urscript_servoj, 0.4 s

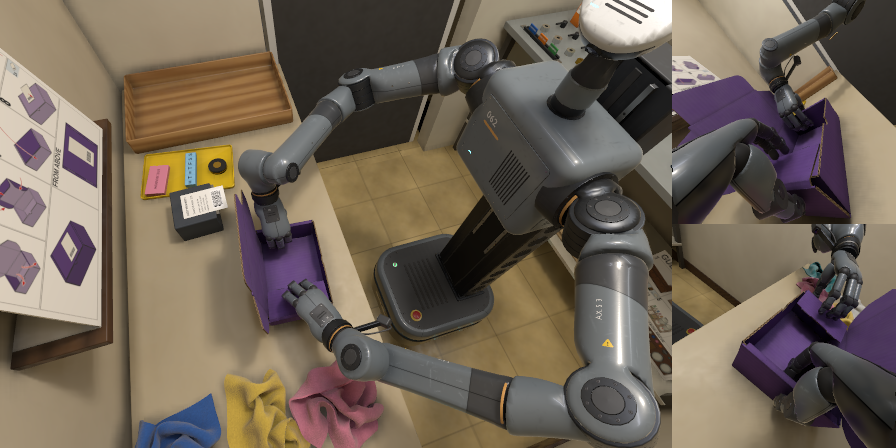R joints 54 40 -49 84 84 -77 -46, 604 -97 36, 0 -18 -98, 0 98 -18, 4, tips 17 39 122, 25 60 124, 6 60 123, -14 58 121. L joints 74 73 -104 100 16 21 60, 585 119 78, 17 -37 -91, -39 83 -41, 61, tips 16 -7 124, 27 -82 125, 6 -86 124, -16 -84 121. Torso joints 608. Base. Camera 618 345 857, -17 -46 -87, -96 29 4
servoj([0.9376, 0.6923, -0.8494, 1.4630, 1.4647, -1.3359, -0.8004]) # right
rq_move(244) # right
set_thumb([0.017, 0.039, 0.122]) # right
set_index([0.025, 0.060, 0.124]) # right
set_middle([0.006, 0.060, 0.123]) # right
set_ring([-0.014, 0.058, 0.121]) # right
servoj([1.2841, 1.2788, -1.8201, 1.7529, 0.2804, 0.3681, 1.0445]) # left
rq_move(93) # left
set_thumb([0.016, -0.007, 0.124]) # left
set_index([0.027, -0.082, 0.125]) # left
set_middle([0.006, -0.086, 0.124]) # left
set_ring([-0.016, -0.084, 0.121]) # left
set_torso([0.608])
set_base([0.000, 0.000, 0.0000])

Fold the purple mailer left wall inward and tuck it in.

servoj([0.9392, 0.6907, -0.8510, 1.4608, 1.4644, -1.3375, -0.7996]) # right
rq_move(255) # right
set_thumb([0.020, 0.066, 0.109]) # right
set_index([0.024, 0.042, 0.117]) # right
set_middle([0.006, 0.055, 0.122]) # right
set_ring([-0.014, 0.055, 0.120]) # right
servoj([1.4453, 1.1491, -1.9957, 1.5492, 0.1574, 0.6218, 1.1437]) # left
rq_move(117) # left
set_thumb([0.017, -0.010, 0.124]) # left
set_index([0.027, -0.081, 0.125]) # left
set_middle([0.006, -0.081, 0.124]) # left
set_ring([-0.016, -0.082, 0.121]) # left
set_base([0.000, 0.000, 0.0001])
